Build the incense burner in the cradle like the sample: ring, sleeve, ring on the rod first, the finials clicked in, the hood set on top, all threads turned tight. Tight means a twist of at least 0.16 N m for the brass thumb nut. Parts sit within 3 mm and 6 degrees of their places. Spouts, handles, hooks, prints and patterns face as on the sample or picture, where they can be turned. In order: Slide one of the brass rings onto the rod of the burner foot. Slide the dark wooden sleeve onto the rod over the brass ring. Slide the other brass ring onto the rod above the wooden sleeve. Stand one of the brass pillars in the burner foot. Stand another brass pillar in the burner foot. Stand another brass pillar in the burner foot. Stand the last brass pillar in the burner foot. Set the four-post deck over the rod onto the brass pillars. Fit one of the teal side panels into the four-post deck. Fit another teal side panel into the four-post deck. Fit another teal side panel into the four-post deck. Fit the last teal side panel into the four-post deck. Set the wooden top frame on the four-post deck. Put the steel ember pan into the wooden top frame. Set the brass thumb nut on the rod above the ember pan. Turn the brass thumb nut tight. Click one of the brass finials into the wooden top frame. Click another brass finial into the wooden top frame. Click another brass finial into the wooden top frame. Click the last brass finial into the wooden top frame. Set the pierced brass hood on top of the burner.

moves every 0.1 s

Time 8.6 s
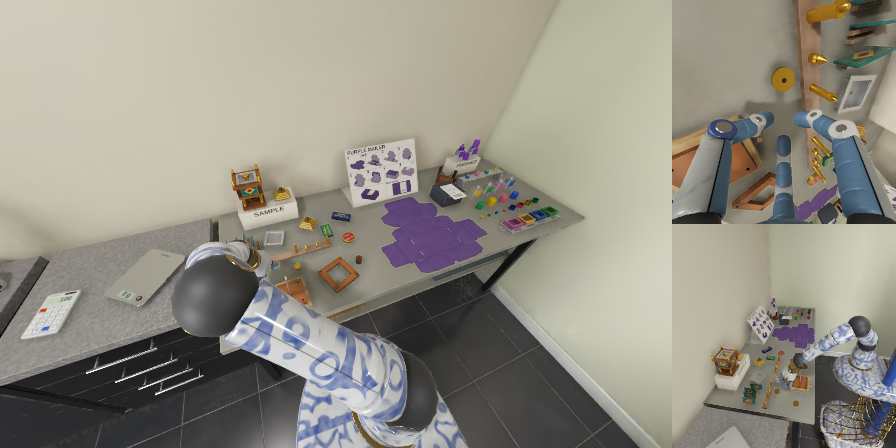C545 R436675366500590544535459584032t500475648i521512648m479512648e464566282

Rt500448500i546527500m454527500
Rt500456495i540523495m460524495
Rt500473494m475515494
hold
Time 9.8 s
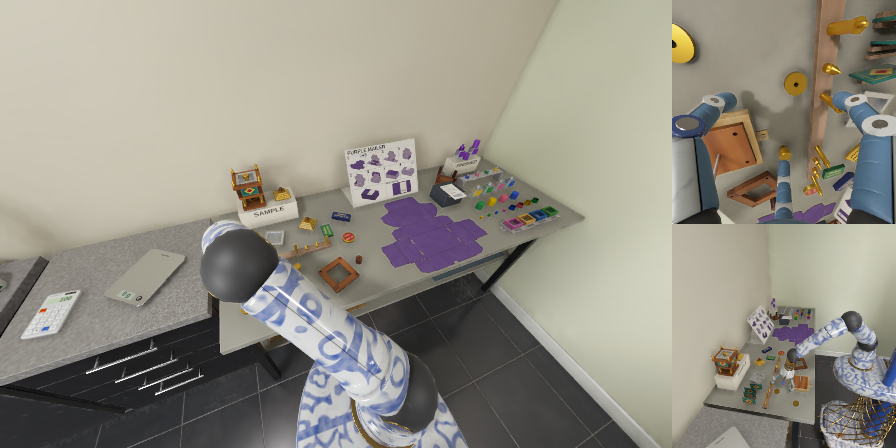C545 R435674364500597524522476595116t500434647i558533647m442533647e469564294

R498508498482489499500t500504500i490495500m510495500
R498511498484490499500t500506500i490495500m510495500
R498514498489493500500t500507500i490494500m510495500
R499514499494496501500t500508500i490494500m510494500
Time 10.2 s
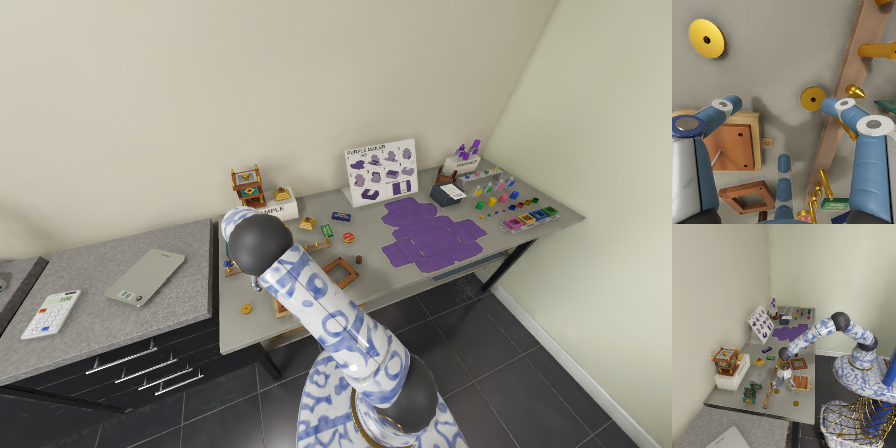C545 R434679362500600503509497600094t500441647i546527647m454527647e471569305

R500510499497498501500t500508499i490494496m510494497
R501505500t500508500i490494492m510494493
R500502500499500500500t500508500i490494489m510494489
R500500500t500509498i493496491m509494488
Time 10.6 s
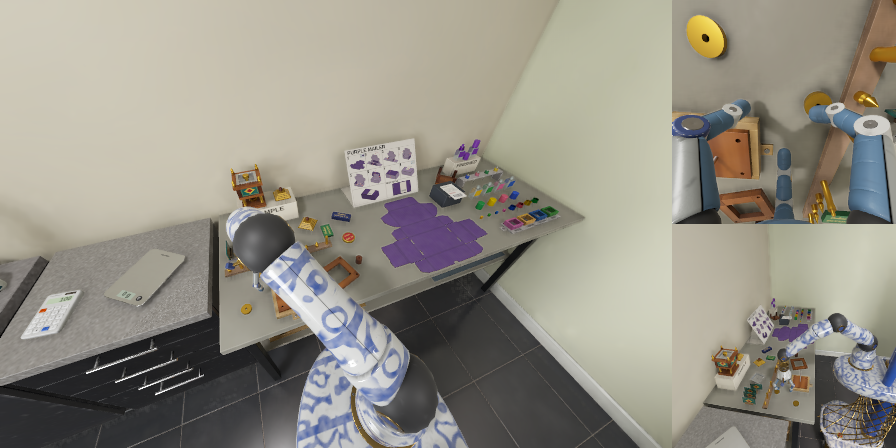C545 R434682362500600500507500600068t500451647i533519640m467519641e471571308

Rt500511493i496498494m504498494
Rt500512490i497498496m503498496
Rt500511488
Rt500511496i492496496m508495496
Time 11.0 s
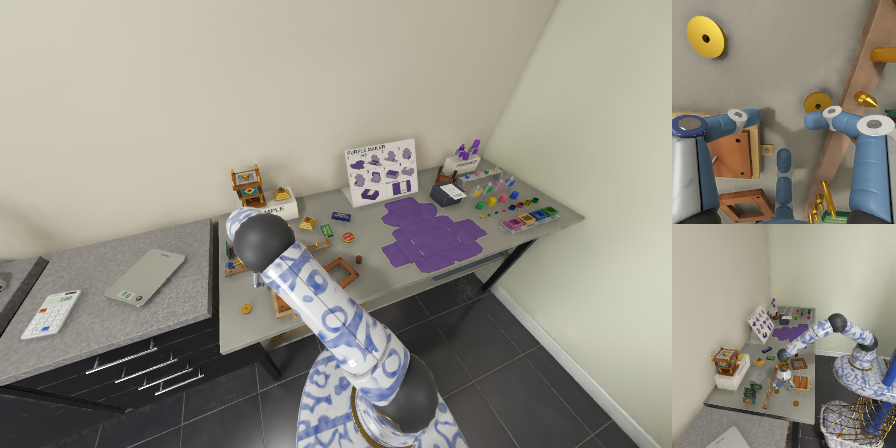C545 R434682362500600500507500600050t500465637i528516633m472516633e471571308

Rt500498501i499500499m500500499
Rt500499500
R500498500t500499497i503502501m497502501
R499489500502496501500t500500501i505503505m495503505
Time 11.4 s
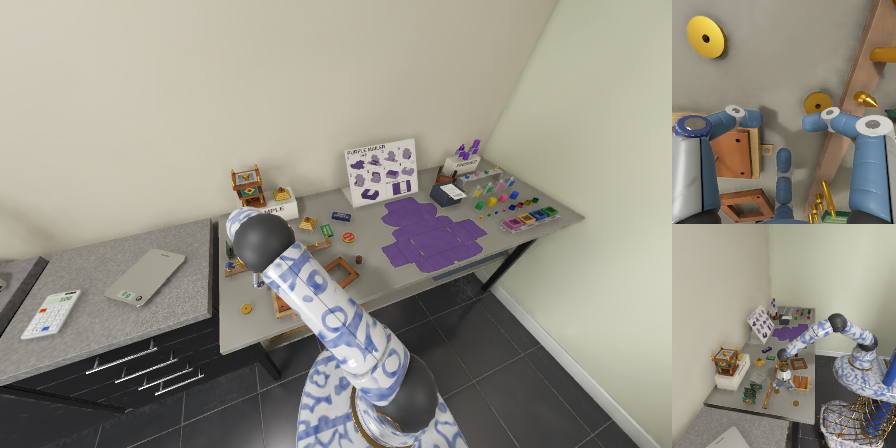C545 R434682362500600500507500600047t500467635i526515632m473515632e471571308

R498480501504492503500t500492509i511506511m490506511
R495475503506485505500t500485512i514508513m487508513
R493476506509478506500t500487508i512507510m488507510
R491480507511475506500
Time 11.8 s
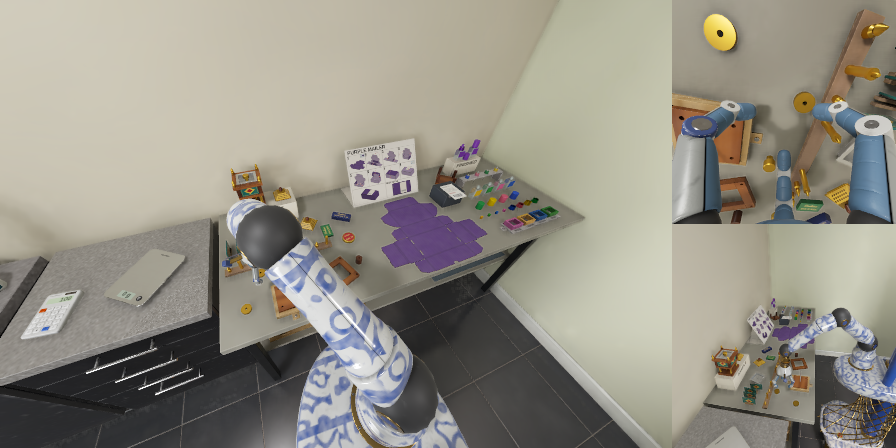C545 R432673364493599508487491599076t500455646i540523645m460523645e476564305

R491485506512475506500
R490489506513475505500
R490491507514475505500t500498500
R489493508514476504500
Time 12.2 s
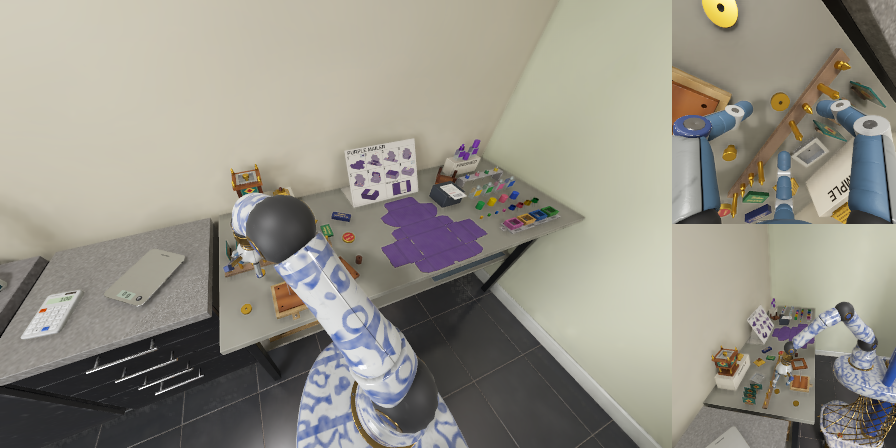C545 R428667367480596521454472584082t500452646i542525647m457525647e482558304

R488493509515476503500t500499500
R486495510516476502500
R485497510517477501500
R485504510517479501500
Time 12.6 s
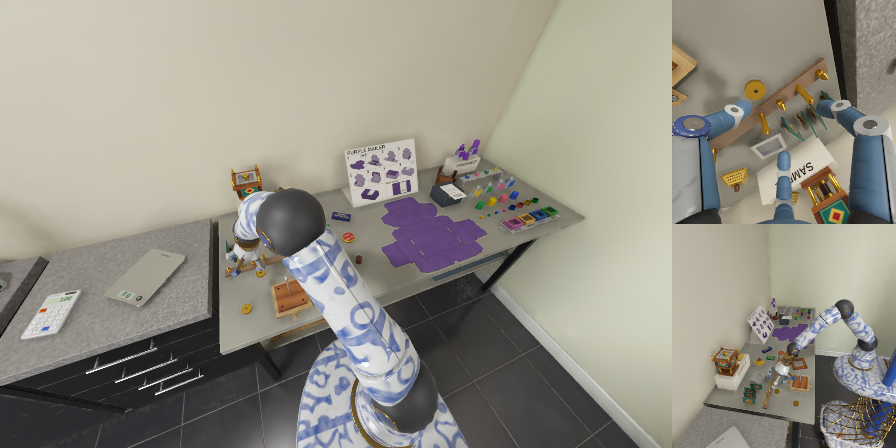C545 R421665371468589533430454555082t500451646i542525647m457525647e484557305

R486511509516481500500
R491516506511487500500
R496518503506493500500
R499512501
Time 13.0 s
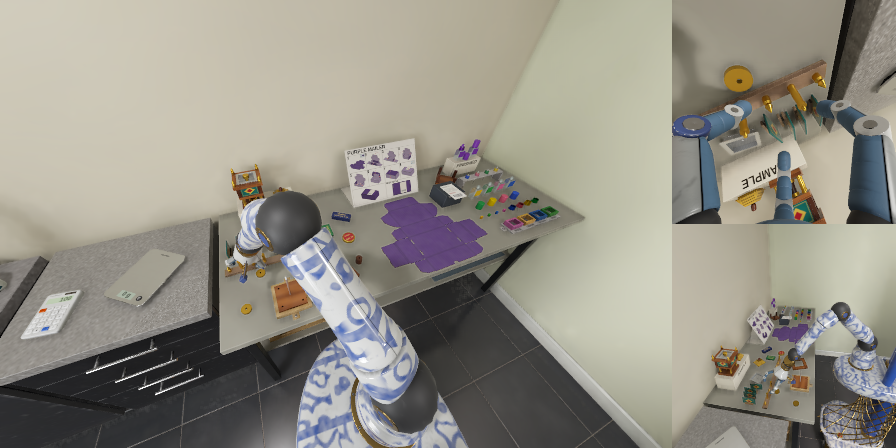C545 R417671374461583540421447532082t500451646i542525647m457525647e482561308

R500507500
hold
hold
hold
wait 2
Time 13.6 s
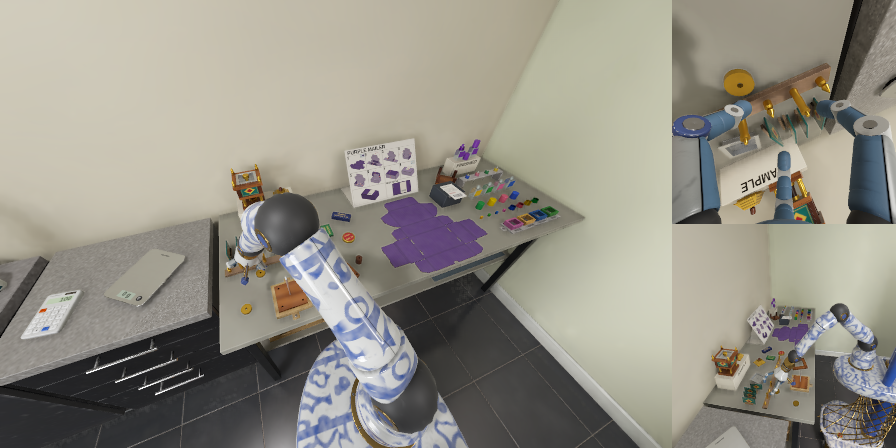C545 R417673374461583540421447532082t500451646i542525647m457525647e482562309

R500507500
R499514500500499500500
R499516500
R500513501
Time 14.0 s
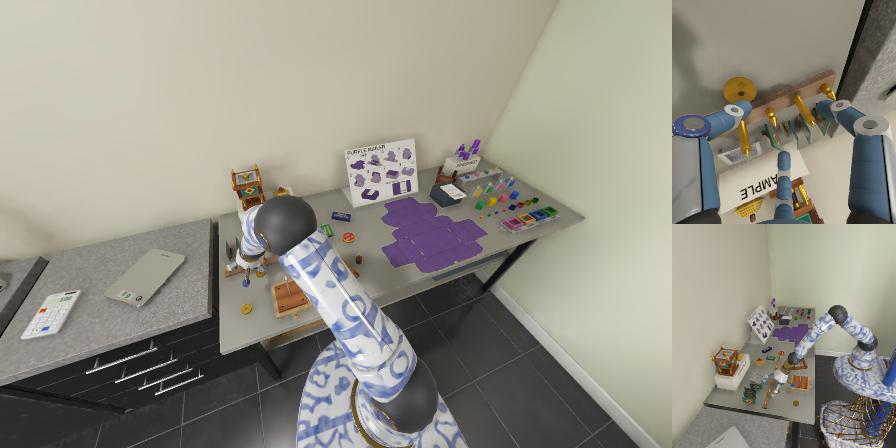C545 R417677374460583540421447531082t500451646i542525647m457525647e480564311

R500508500
hold
hold
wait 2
R501500500
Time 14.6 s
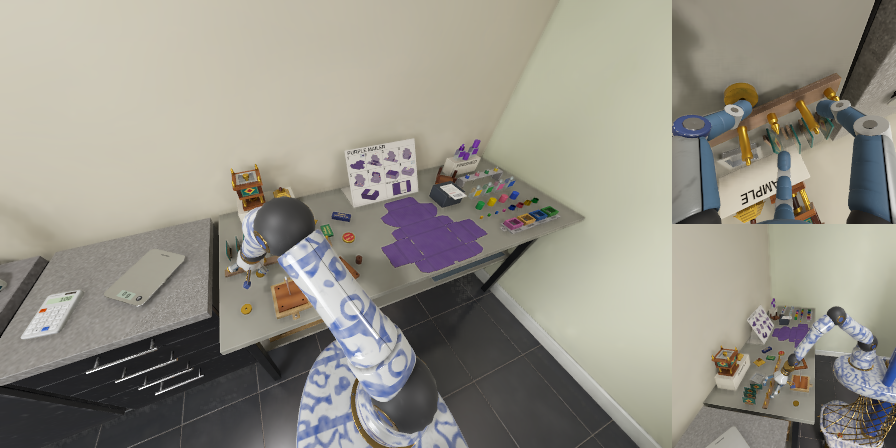C545 R417679374460583540421447531082t500451646i542525647m457525647e480566311

R501502500
R500505500
R499506500
R500500500
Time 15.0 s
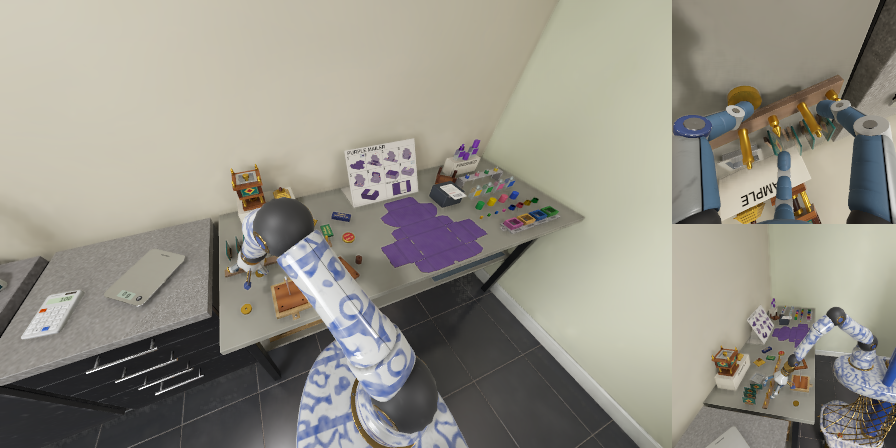C545 R417680374460583540421447531081t500454646i542525647m457525647e479566312

hold
Rt500497501
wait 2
R500500500
hold
R501501498501501501500
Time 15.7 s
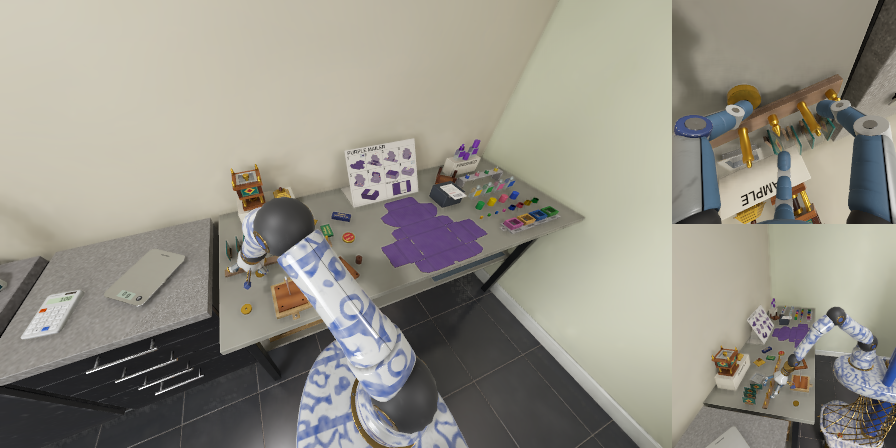C545 R417680374460583540421447531082t500452647i542525647m457525647e479566312

R503501494t500497500
R505502489
R507501486
R507501487
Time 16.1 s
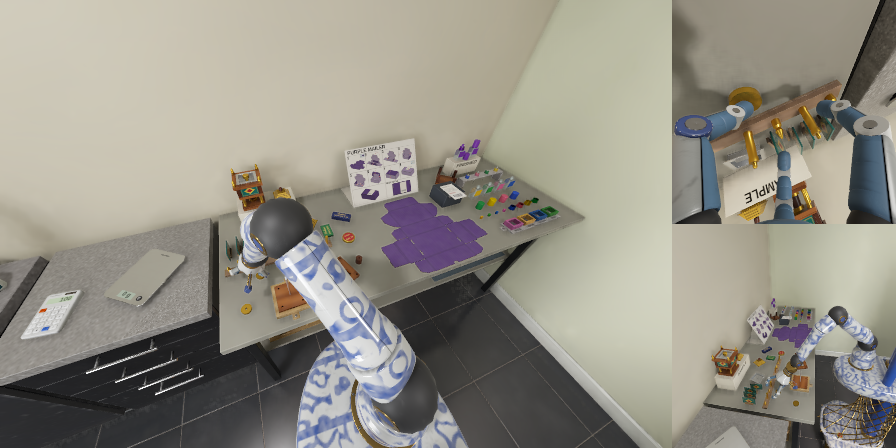C545 R419680371460582541422446531081t500453647i542525647m457525647e479564309

R505501489t500495500
R503501494
hold
hold
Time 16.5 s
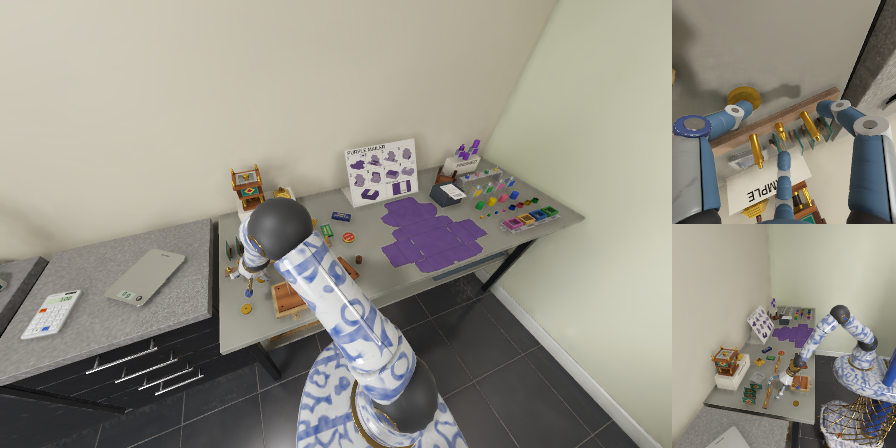C545 R420680368460582541421446531082t500452646i542525647m457525647e479563308

R500500500t500497500
R501492499t500505498i495497499m505497499
R502484499499501500500t500511493i490494492m510494492
R505480498496503500500t500512492i490494491m510494491
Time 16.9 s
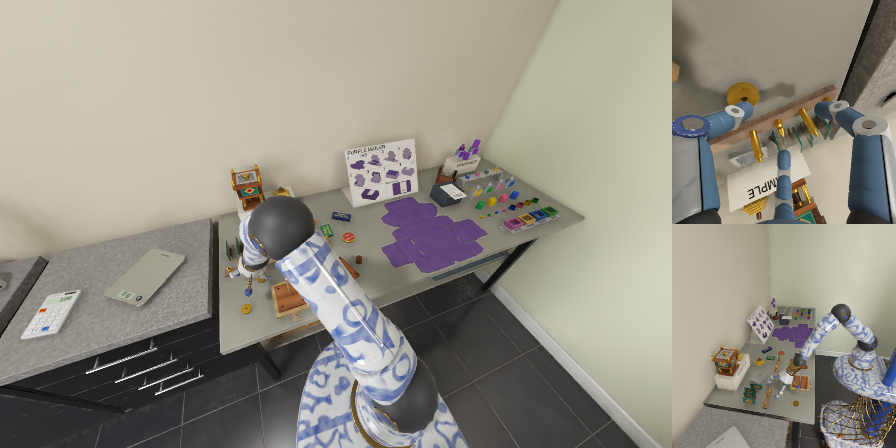C545 R420677367461582541422447532072t500456644i538522645m462522645e481561306

R507483498493507500500t500511491i490494488m510494488
R507489498488512499500t500505495i496497494m504497494
R505494498485515497500i496498495m504498495
R504497499484517496500
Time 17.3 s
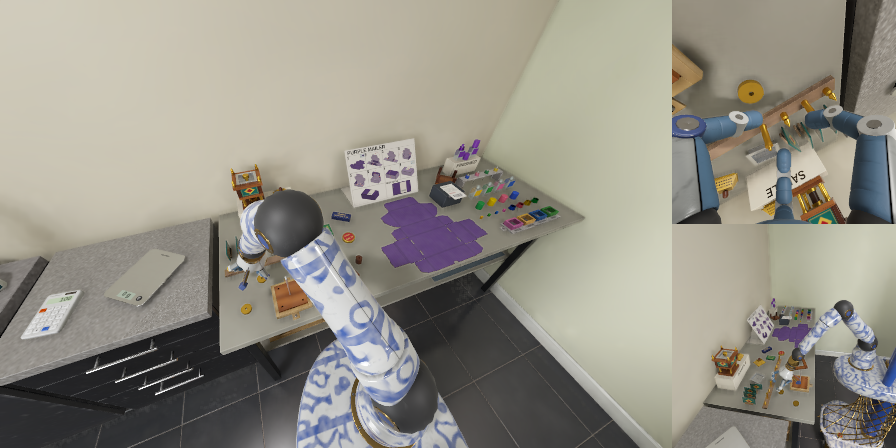C545 R423672367468589533427454551051t500466636i529517634m471517634e483558305

R503499500484518495500t500500499m502499498
R503500500484519495500t500502498
R502500499485519494500t500503498
R503500499486519494500t500503500i495497497m506497497
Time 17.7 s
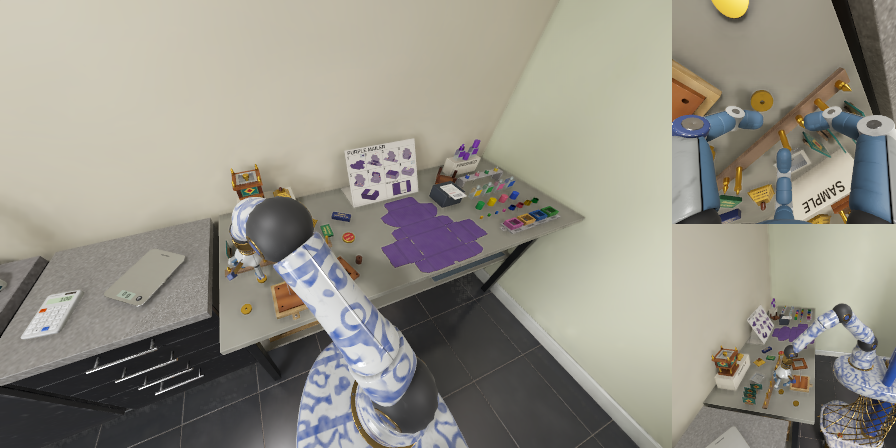C545 R425672366481596519442474577048t500467634i527516633m473516633e479562305

R503501500487519493500t500499501i500499500m501500500
R504502500487519492500t500500498i501500500m499500500
R505504499488519491500t500500498
R507512498492515493500m498501501
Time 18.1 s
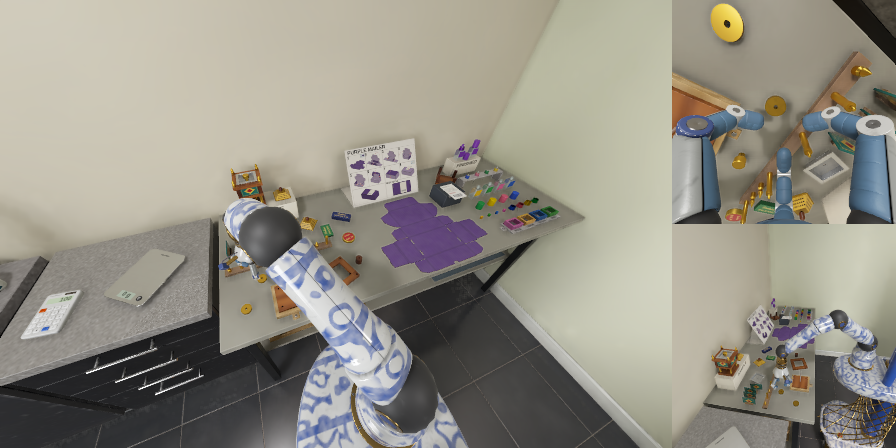C545 R427673365496600504465495593046t500468633i527515632m473515632e474569308

R507519497495509496500
R506520498498504498500
R503517500
R501512500
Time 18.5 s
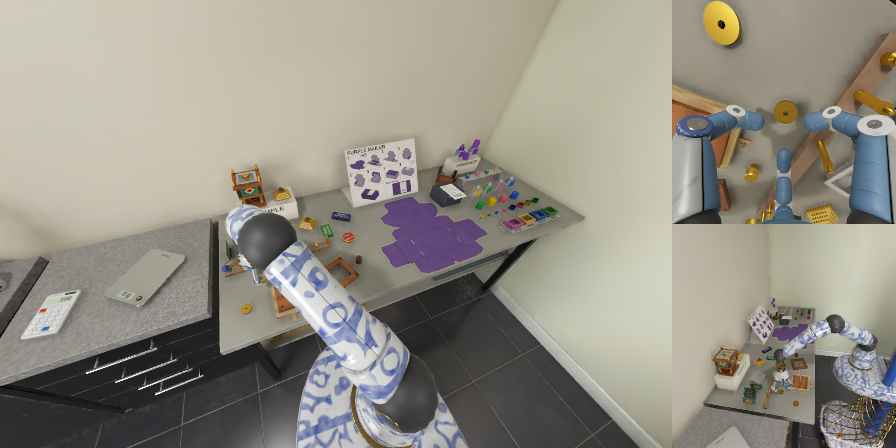C545 R429681364500600500473500596047t500468633i527516632m473516633e471574310

R500506500
hold
hold
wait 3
R500506501
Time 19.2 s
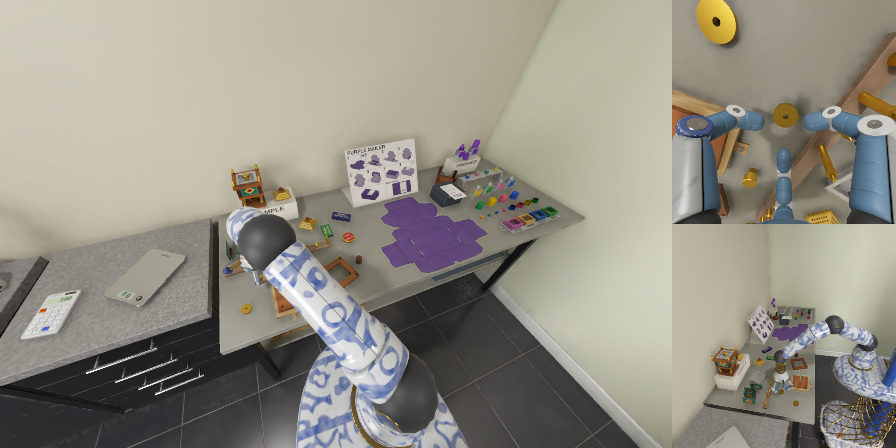C545 R429682364500600500473500596047t500468633i527516632m473516633e471574311

R499512502
R499515502
R499515501
R500514500
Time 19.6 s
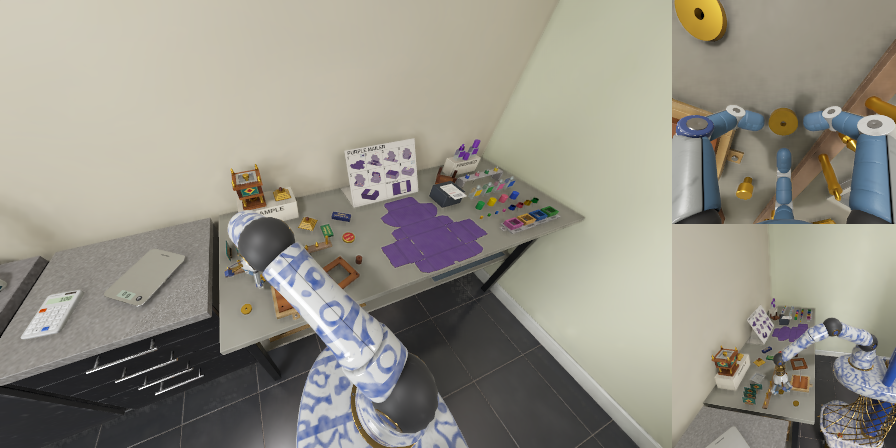C545 R429688365500600500472500596047t500468633i527516632m473516633e470578312

R500512499
R500507499
hold
hold
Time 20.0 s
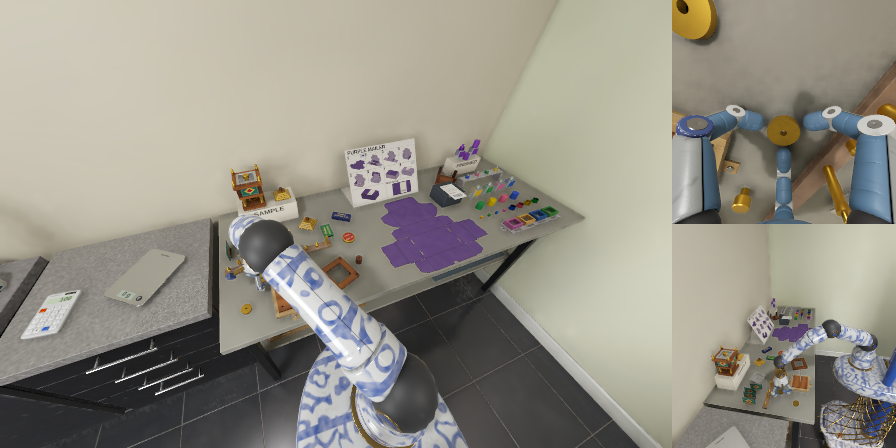C545 R429691365500600500472500596047t500468633i527516632m473516633e469580313

hold
R500500500
R500502501
R500504501
R500505500
R500499500t500504500i496498501m504498501
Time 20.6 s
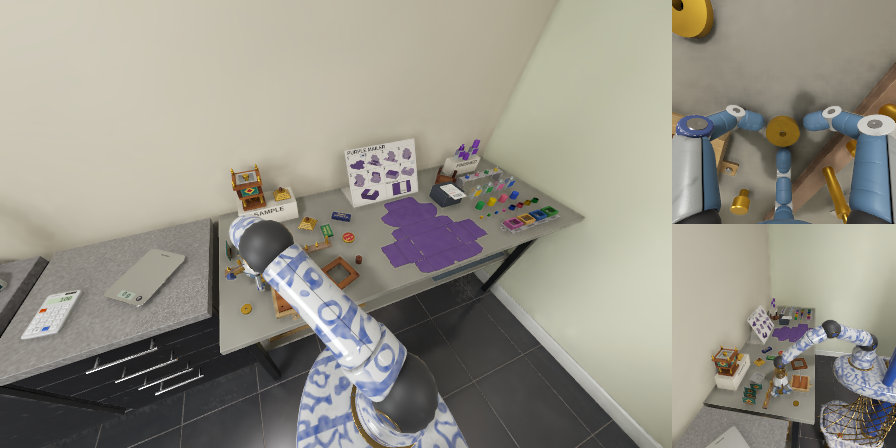C545 R429692365500600500473500596047t500468632i528515632m473515632e469581314

R500499500i496498501m504498501
hold
Rt500505500i495498500m505497500
Rt500505500i495498500
